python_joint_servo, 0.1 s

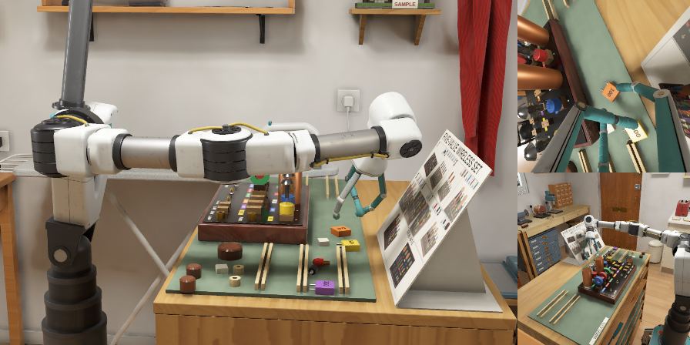R joints 100 19 -86 39 -60 100 -96, 683 -22 78, -28 47 -84, 43 -72 -55, 67, tips 0 54 154, 29 16 200, -29 16 200. Torso joints 238. Base. Camera 610 -1574 527, -8 97 -23, 100 9 1
arm.servo_j([1.753, 0.334, -1.494, 0.682, -1.044, 1.742, -1.684])
arm.gripper.move(0.067)
arm.move_thumb(0.000, 0.054, 0.154)
arm.move_index(0.029, 0.016, 0.200)
arm.move_middle(-0.029, 0.016, 0.200)
torso.move(0.238)
base.move(0.000, 0.000, 0.000)

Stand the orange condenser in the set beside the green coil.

arm.servo_j([1.748, 0.336, -1.493, 0.688, -1.045, 1.736, -1.690])
arm.move_thumb(0.000, 0.053, 0.154)
